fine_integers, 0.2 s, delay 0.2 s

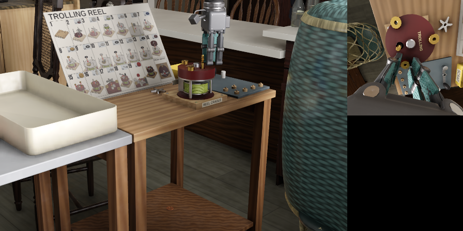R 562 -140 133, 0 0 -100, 84 -55 0, 27. Camera -363 1101 473, 62 -71 -33, -75 -66 1
56225,-14043,13272,27621,14923,23,2688

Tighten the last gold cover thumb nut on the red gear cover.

56283,-14016,13204,18229,25595,-36,2690
